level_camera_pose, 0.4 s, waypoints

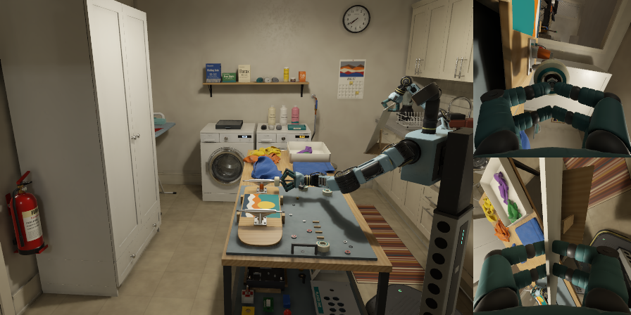R 981 328 2291, -37 90 23, 76 44 -48, 0, tips 19 -7 107, 19 5 107, -19 6 108, -19 -7 108. L 228 627 1821, -100 0 9, -1 -99 -16, 3, tips 19 9 109, 19 -10 109, -19 -5 107, -19 5 107. Base. Camera 738, 0 26 96, 100 1 0
R745582823463590523576544452000t500500500i500500500m500500500r500500500 L557657705400500509499401484003t500500500i500500500m500500500r500500500 B500500500

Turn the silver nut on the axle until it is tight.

R745582823463590524576544452000t500509492i500487490m500486489r500516482 L556661703400500509506434575000t500493495i500511492m500507494r500492494
